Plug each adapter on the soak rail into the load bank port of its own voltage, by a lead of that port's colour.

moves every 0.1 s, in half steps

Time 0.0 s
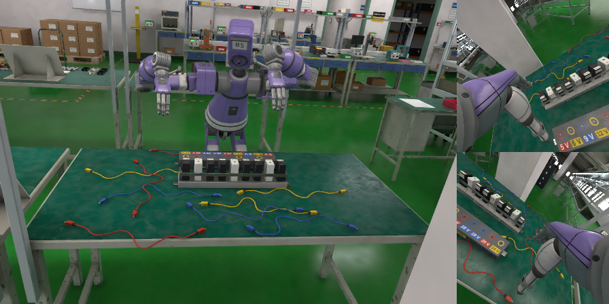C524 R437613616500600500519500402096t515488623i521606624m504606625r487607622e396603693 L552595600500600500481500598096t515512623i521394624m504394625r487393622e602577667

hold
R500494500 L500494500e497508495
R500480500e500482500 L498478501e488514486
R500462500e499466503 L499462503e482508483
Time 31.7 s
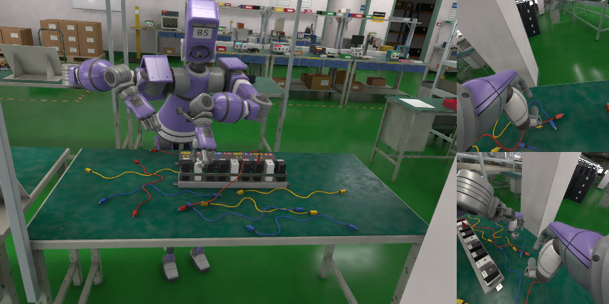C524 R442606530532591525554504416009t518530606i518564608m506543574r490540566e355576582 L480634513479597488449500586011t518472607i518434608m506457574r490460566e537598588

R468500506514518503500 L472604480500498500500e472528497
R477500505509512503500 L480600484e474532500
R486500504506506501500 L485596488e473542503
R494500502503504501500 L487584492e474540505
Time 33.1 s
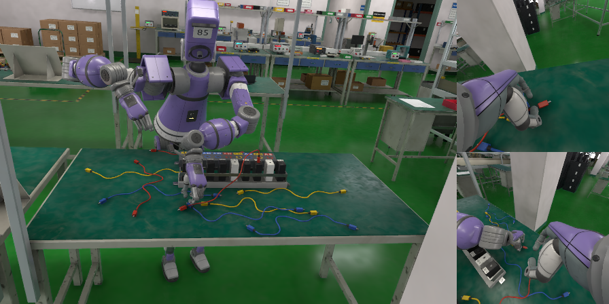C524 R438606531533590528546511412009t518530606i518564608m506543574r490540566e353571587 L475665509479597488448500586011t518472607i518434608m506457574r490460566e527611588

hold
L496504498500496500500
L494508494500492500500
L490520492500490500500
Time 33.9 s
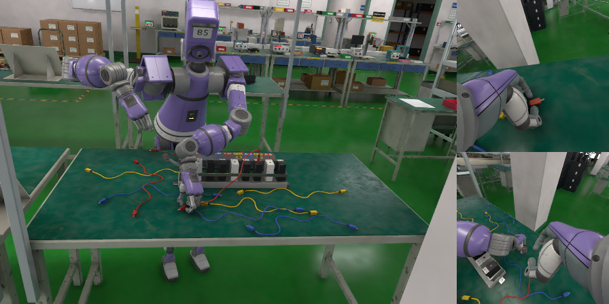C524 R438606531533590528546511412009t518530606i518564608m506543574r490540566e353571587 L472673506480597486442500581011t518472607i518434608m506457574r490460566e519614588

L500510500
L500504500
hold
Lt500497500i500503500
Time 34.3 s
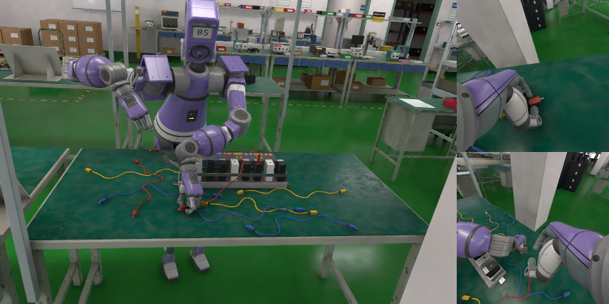C524 R438606531533590528546511412009t518530606i518564608m506543574r490540566e353571587 L472673506480597486442500581011t518472607i518434608m506457574r490460566e518615588

Lt499495500i500505500
Li500505500
Lt500497500i501505500
Li500505500
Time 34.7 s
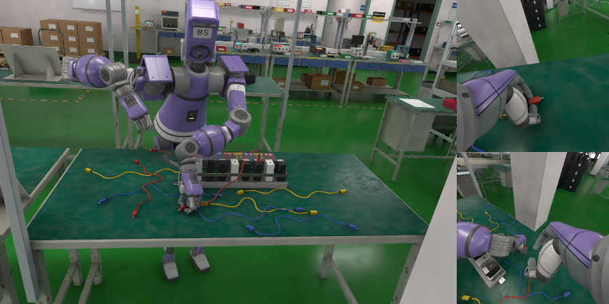C524 R438606531533590528546511412009t518530606i518564608m506543574r490540566e353571587 L472673506480597486442500581004t517467607i518440608m506457574r490460566e518615588

Lt500498500i500505500
Lt500499498i500504498
Lt501490495i502511494m500500498r500500497
Lt502483490i504517489m500500497
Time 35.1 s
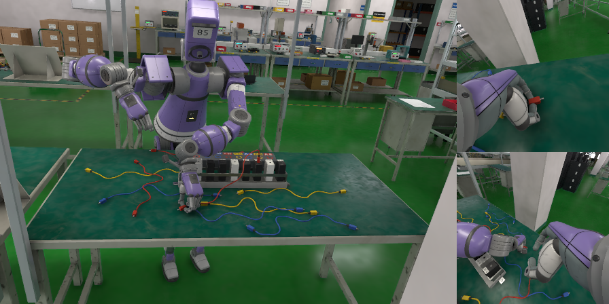C524 R438606531533590528546511412009t518530606i518564608m506543574r490540566e353571587 L472673506480597486442500581000t517465605i519443608m506457573r490460565e518615588

Lt502482490i504518489m500500497r500500497
Li504517489m500500497r500500497
Lt503482490m500500497
Lm500500497r500500497
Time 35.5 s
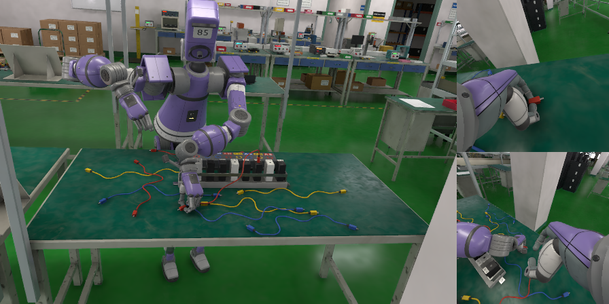C524 R438606531533590528546511412009t518530606i518564608m506543574r490540566e353571587 L472673506480597486442500581000t518465606i519444607m506457569r490460561e518615588

Lm500500497r500499497
hold
Lm500500497r500499497
hold
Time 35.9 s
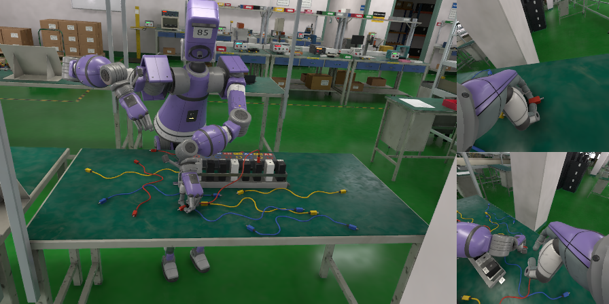C524 R438606531533590528546511412009t518530606i518564608m506543574r490540566e353571587 L472673506480597486442500581000t518465606i519444607m506457565r490458557e518615588

hold
L501482502m500499498r500499499
L504460502499500498500e519478492
L514440507498502497500e535468491
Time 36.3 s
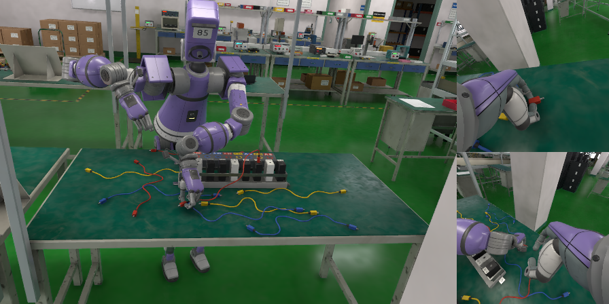C524 R438606531533590528546511412009t518530606i518564608m506543574r490540566e353571587 L473668507481597485442501581000t518465606i519444607m506456563r490457556e520613588

L524426515496506493500e554464498
L541418526492512491500
L555418533491516489500
L563428538490518485500
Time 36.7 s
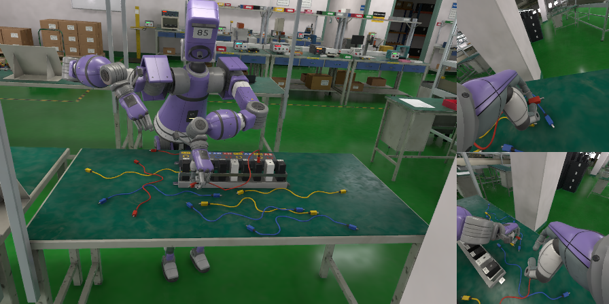C524 R438606531533590528546511412009t518530606i518564608m506543574r490540566e353571587 L483650513486597480450510586000t518465606i519444607m506456563r490457556e535605589

L567434544489520483500e592462531
L570444548486522483500e593462539
L571452549486524483500e588466547
L570458552487524480500e587470555
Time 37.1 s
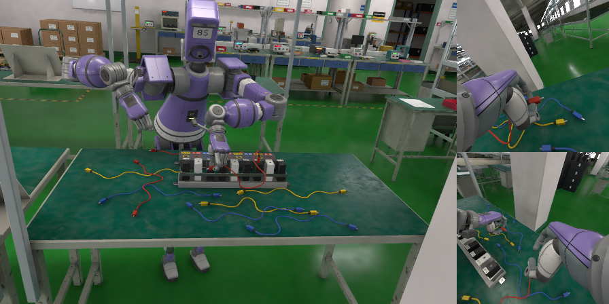C524 R438606531533590528546511412009t518530606i518564608m506543574r490540566e353571587 L499638523495596471468526591000t518465606i519444607m506456563r490457556e555597597

L567462551485526481500e583472565
L566468550485526481500e575476570
L565472551487524480500e569478576
L566474553486526478500e566480586
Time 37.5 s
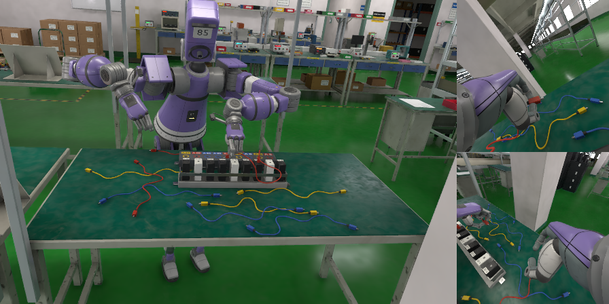C524 R438606531533590528546511412009t518530606i518564608m506543574r490540566e353571587 L513630534503592460491540591000t518465606i519444607m506456563r490457556e572592613

L561478553484526479500e560482592
L557482551485526481500
L557482551486526478500
L556486552486526478500
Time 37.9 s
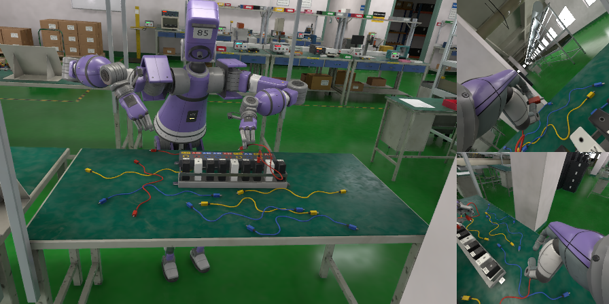C524 R438606531533590528546511412009t518530606i518564608m506543574r490540566e353571587 L526626545509585449516550585000t518465606i519444607m506456563r490457556e585589634

L553490551485526481500
L551492552485526481500
L548492552486526478500
L545494550486528478500
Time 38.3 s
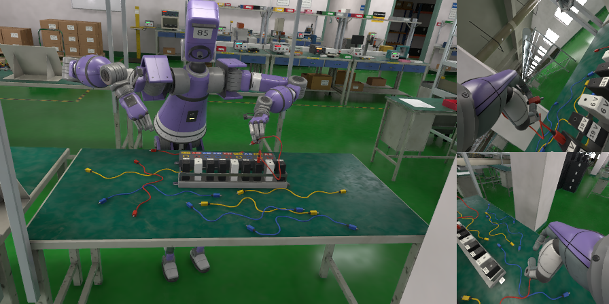C524 R438606531533590528546511412009t518530606i518564608m506543574r490540566e353571587 L537624556510577437541554573000t518465606i519444607m506456563r490457556e589588659

L545496550486528478500
L542498549487526480500
L539500549485526481500
L535502546485528481500
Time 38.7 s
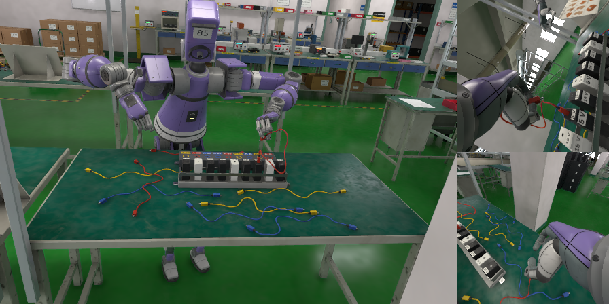C524 R438606531533590528546511412009t518530606i518564608m506543574r490540566e353571587 L546623567508568427563554557000t518465606i519444607m506456563r490457556e586587680

L536504548486528478500
L534506547486528478500
L529508548487528480500
L528510546487528480500
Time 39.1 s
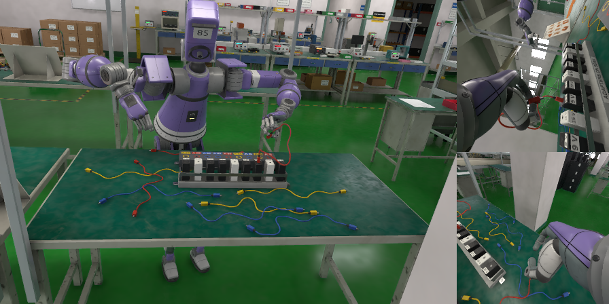C524 R438606531533590528546511412009t518530606i518564608m506543574r490540566e353571587 L553624577502558419581547536000t518465606i519444607m506456563r490457556e582586693

L525512546488528479500
L522514545488528479500
L520516545487528480500
L517516544487528480500
